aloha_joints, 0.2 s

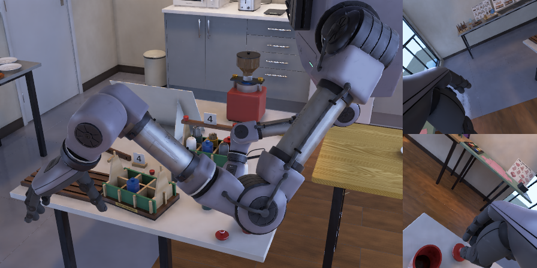R joints -28 1 108 38 -69 -78, 225 -178 117, 0 0 -100, 37 93 0, 9, tips 15 35 125, 22 59 126, 5 59 125, -11 40 66, -27 38 60. L joints 31 21 103 34 -100 5, 572 328 477, -9 -16 -98, -98 16 7, 96, tips 15 12 123, 26 -105 124, 5 -106 125, -16 -106 122, -40 -102 103. Torso joints 678. Base. Camera 327 1019 966, 0 -90 -44, -100 0 -1
[0.542, 0.358, 1.800, 0.592, -1.742, 0.087, 1.00, 0.015, 0.012, 0.123, 0.026, -0.105, 0.124, 0.005, -0.106, 0.125, -0.016, -0.106, 0.122, -0.040, -0.102, 0.103, -0.482, 0.025, 1.882, 0.661, -1.201, -1.362, 0.10, 0.015, 0.035, 0.125, 0.022, 0.059, 0.126, 0.005, 0.059, 0.125, -0.011, 0.040, 0.066, -0.027, 0.038, 0.060, 0.678, 0.000, 0.000, 0.000]

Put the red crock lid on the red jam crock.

[0.541, 0.358, 1.800, 0.592, -1.742, 0.087, 1.00, 0.015, 0.012, 0.123, 0.026, -0.105, 0.124, 0.005, -0.106, 0.125, -0.016, -0.106, 0.122, -0.040, -0.102, 0.103, -0.369, -0.006, 1.730, 0.644, -1.175, -1.393, 0.26, 0.015, 0.027, 0.125, 0.022, 0.068, 0.126, 0.005, 0.067, 0.125, -0.011, 0.040, 0.066, -0.027, 0.038, 0.060, 0.678, 0.000, 0.000, 0.000]
